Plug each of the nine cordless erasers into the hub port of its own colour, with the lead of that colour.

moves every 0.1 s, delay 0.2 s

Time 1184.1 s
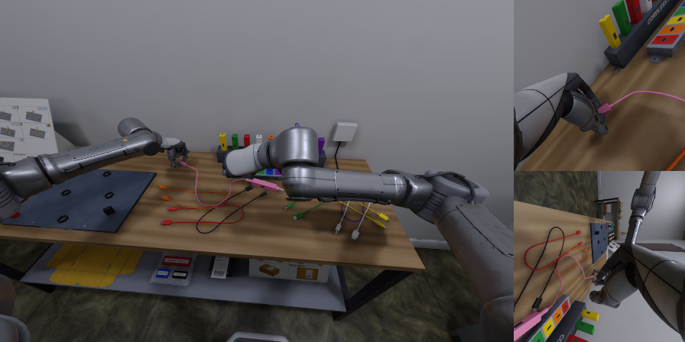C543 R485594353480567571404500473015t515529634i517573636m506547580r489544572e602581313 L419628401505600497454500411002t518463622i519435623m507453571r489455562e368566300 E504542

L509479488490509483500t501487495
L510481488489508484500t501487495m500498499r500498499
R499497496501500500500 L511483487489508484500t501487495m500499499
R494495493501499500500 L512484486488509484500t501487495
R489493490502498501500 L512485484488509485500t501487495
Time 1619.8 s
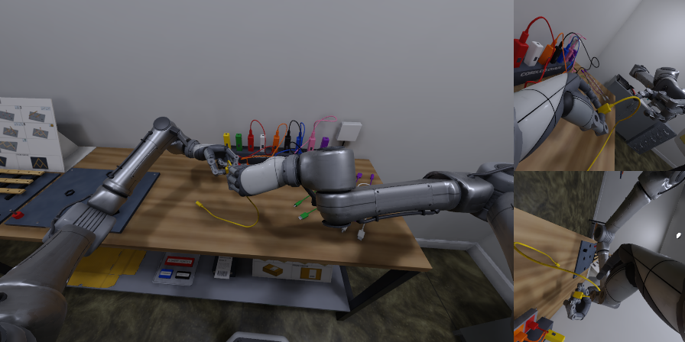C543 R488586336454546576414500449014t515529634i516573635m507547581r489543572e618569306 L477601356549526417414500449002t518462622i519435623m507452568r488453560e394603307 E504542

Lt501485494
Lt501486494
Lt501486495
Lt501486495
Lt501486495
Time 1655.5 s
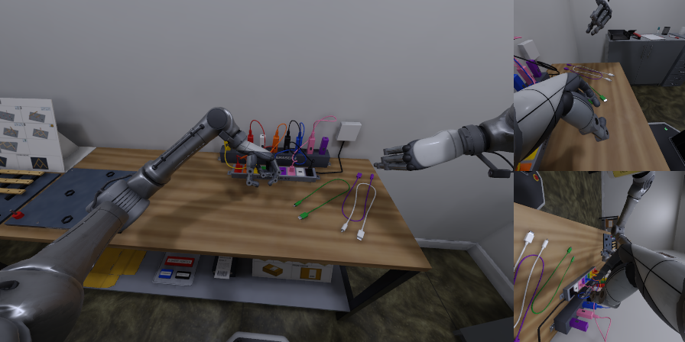C543 R595587346469568567409499458015t515528634i516573636m507547580r489544571e651531244 L509609348503586450400499492013t516470622i518428624m506454580r489456571e417596323 E504542

R518506494500499500500 L527505494509518499500
R509503496500499500500 L526505493509518498500
L524506493509519498500
L523506494509518497500
L521506494509518497500
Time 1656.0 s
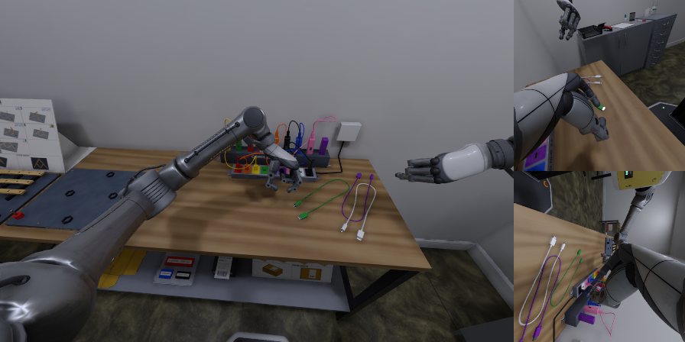C543 R603590344467567567410499456015t515528634i516573636m507547580r489544571e651531241 L521613346492592463402500522013t516470622i518428624m506454580r489456571e434592327 E504542

L520506494509518496500
L519507494509518496500
L518507494508518495500
L516508495508519495500
L514508495508519494500e515490503
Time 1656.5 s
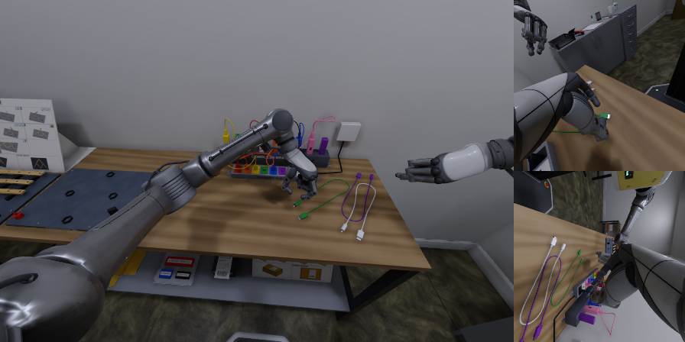C543 R603590344467567567410500456015t515528634i516573636m507547580r489544571e651531241 L532617345488597481414500552013t516470622i518428624m506454580r489456571e446590328 E504542

L512508496507518493500e511487505
L510509496506518493500e508484505
L508510496506517493500e509488504
L506512497505514494500
L503513498503509496500
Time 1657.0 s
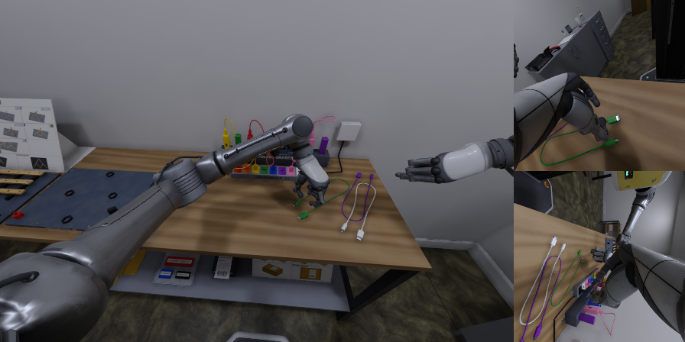C543 R603590344467567567410500456015t515528634i516573636m507547580r489544571e651531241 L540622343496600497438500579013t516470622i518428624m506454580r489456571e452584330 E504542

L501508498501504498500
hold
L499499499500500500500
hold
hold
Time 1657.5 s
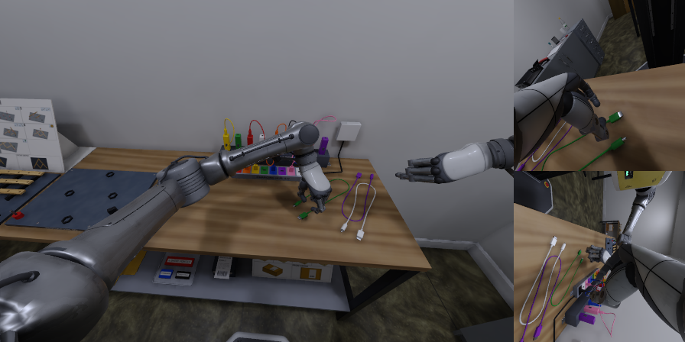C543 R603590344467567567410500456015t515528634i516573636m507547580r489544571e651531241 L542626343500600500445500584013t516470622i518428624m506454580r489456571e453586330 E504542

hold
R498499500 L498499499
R497499500 L497499499
hold
L498499499
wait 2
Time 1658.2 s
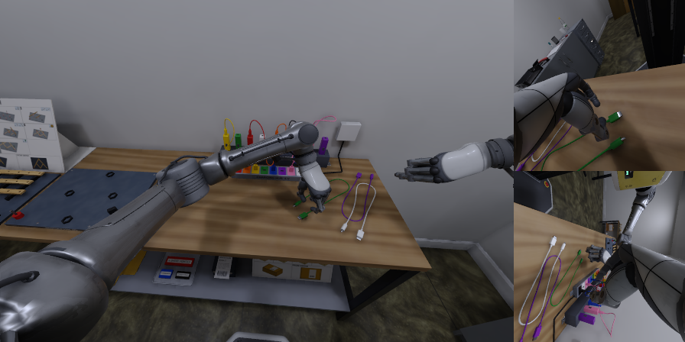C543 R603590344467567567410500456015t515528634i516573636m507547580r489544571e651531241 L541626343500600500445500584013t516470622i518428624m506454580r489456571e453586330 E504542

L493512495500502500500
L489524492501503499500
L490529494
L495524497500501500500
L499517498
L500510499
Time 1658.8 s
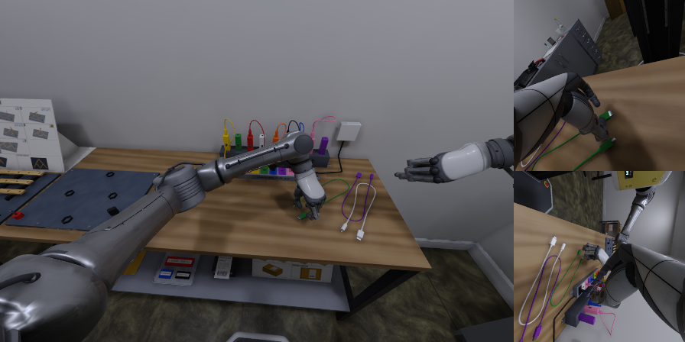C543 R603590344467567567410500456015t515528634i516573636m507547580r489544571e651531241 L538635341500600500447500585013t516470622i518428624m506454580r489456571e450592328 E504542

L500505499
L499502499
hold
hold
hold
